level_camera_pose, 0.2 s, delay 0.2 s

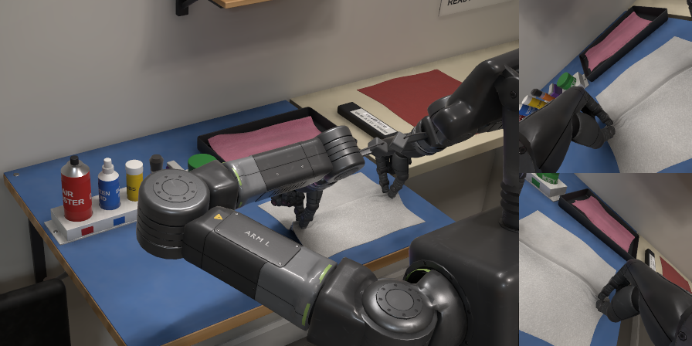R 289 850 1322, -2 100 0, -57 -1 82, 0, tips 15 32 124, 18 45 124, 6 45 63, -10 41 57, -22 42 51. L 117 850 1211, 1 100 1, 52 1 -85, 0, tips 15 -33 124, 18 -47 124, 6 -45 63, -10 -42 56, -22 -42 51. Base. Camera 880, 3 53 85, 100 -5 0
R572713581498600500443499582000t500500500i500500500m500500500r500500500l500500500 L529713553501600501552501415000t500500500i500500500m500500500r500500500l500500500 B500500500

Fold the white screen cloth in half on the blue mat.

R574701578t502517495i503486493r500501499l501499500 L531701550t502482494i503517492m500501500r499499499l501501500
